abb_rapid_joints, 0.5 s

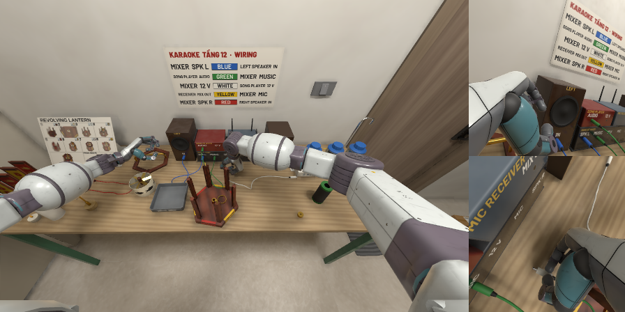R joints 72 23 -85 82 64 -77 153, 700 51 43, 8 64 -76, 1 -77 -64, 0, tips 25 44 133, 28 68 135, 9 55 79. L joints 51 62 -64 70 1 36 113, 751 414 160, 24 -82 -52, -91 -1 -41, 15, tips 24 -33 133, 26 -83 135, 9 -55 93. Torso joints 560. Base. Head 0 45. Camera 122 0 742, 71 0 -71, 0 -100 0
T_ROB_R: MoveAbsJ [72.0,22.6,-85.1,82.3,64.1,-76.9,153.2], vmax, fine, tool0;
T_ROB_R: g_MoveTo 0.0;
T_ROB_R: Set_thumb [25.3,44.0,133.1];
T_ROB_R: Set_index [27.6,68.4,135.2];
T_ROB_R: Set_middle [8.6,55.4,78.8];
T_ROB_L: MoveAbsJ [50.9,61.7,-63.5,70.5,1.3,35.6,112.9], vmax, fine, tool0;
T_ROB_L: g_MoveTo 14.9;
T_ROB_L: Set_thumb [24.0,-33.5,133.0];
T_ROB_L: Set_index [25.8,-83.0,134.9];
T_ROB_L: Set_middle [8.9,-54.6,92.6];
Set_torso [559.5];
Set_base [0.0,0.0,0.0];
Set_head [-0.1,44.9];

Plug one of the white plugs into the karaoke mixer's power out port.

T_ROB_R: MoveAbsJ [72.3,20.4,-83.9,76.5,63.8,-76.0,151.9], vmax, fine, tool0;
T_ROB_R: Set_thumb [26.3,56.9,127.3];
T_ROB_R: Set_index [30.6,53.6,125.0];
T_ROB_R: Set_middle [8.7,54.6,79.4];
T_ROB_L: g_MoveTo 15.1;
T_ROB_L: Set_thumb [23.8,-33.6,132.7];
T_ROB_L: Set_index [25.5,-83.6,135.1];
T_ROB_L: Set_middle [8.9,-54.6,92.7];
Set_base [0.1,0.2,0.0];
